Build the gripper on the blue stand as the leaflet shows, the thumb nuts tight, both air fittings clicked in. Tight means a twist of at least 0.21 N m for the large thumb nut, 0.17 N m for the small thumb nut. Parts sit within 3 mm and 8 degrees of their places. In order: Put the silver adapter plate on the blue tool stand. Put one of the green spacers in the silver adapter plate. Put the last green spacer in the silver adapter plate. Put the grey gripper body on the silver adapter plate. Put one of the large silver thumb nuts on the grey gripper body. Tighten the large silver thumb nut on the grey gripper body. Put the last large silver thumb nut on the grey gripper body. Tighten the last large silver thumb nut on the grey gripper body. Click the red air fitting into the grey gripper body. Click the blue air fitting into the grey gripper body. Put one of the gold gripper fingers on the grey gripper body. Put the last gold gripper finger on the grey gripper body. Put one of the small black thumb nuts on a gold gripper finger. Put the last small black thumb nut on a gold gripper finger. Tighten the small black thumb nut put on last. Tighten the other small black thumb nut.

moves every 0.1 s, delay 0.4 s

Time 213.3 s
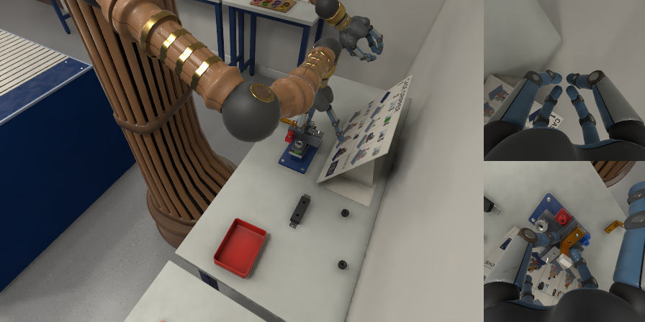C551 R554677435495600501553502585033t500474679i641500662m500526679r360500663e500587350 L631653514579561491533470590019t500519679i520500679m500481679r481500679e539588615

R486473520i501500499
R479477530500499500500r497500497
R475486536
R474497540500499499500e517504523
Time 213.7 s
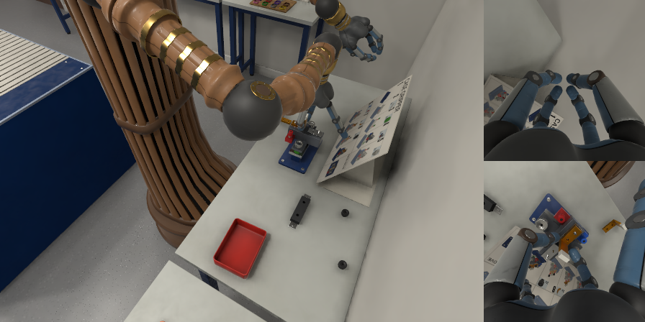C551 R553672436495600501553502585033t500474679i645500658m500526679r356500660e500585349 L631653514579561491533470590019t500519679i520500679m500481679r481500679e539588615

R476506541
R481515541500499499500r496500496
R487524539500498499500
R493531535
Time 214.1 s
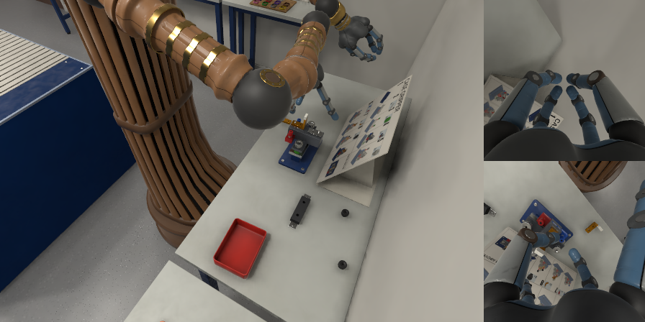C551 R543665452496600501552501585033t500474679i646500658m500527679r357500660e506583356 L631653514579561491533470590019t500519679i520500679m500481679r481500679e539588615

R499534531500499498500e509519530
R503533525e507516527
R504530520501499498500e504515522
R504525514
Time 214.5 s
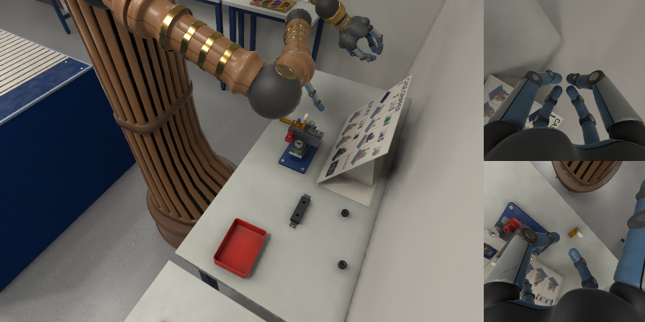C551 R538675469497600500550502586033t500474679i646500658m500527679r357500660e513590370 L631653514579561491533470590019t500519679i520500679m500481679r481500679e539588615

R503519510
R502512506
hold
R499500500
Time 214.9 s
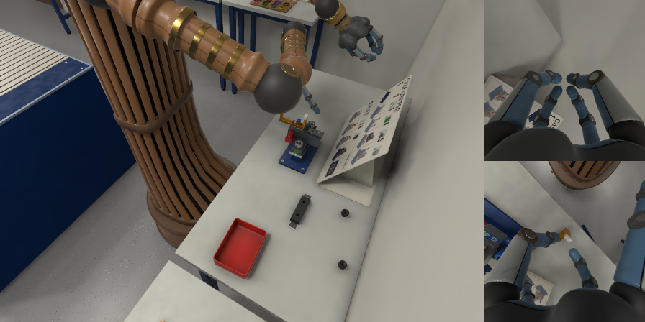C551 R540688479499600499549501587033t500474679i646500658m500527679r357500660e515597380 L631653514579561491533470590019t500519679i520500679m500481679r481500679e539588615

hold
hold
R499511499500501499500
R499524498
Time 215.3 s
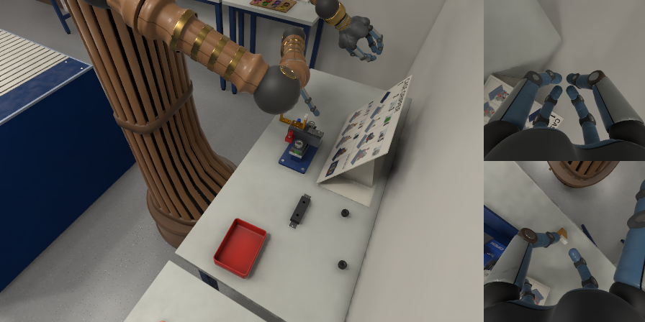C551 R541691481500600500549500587033t500474679i646500658m500527679r357500660e515599382 L631653514579561491533470590019t500519679i520500679m500481679r481500679e539588615

R499530498500501500500e496513506
R499528499e496511506
R498522499e497509505
R498515500
R498507500
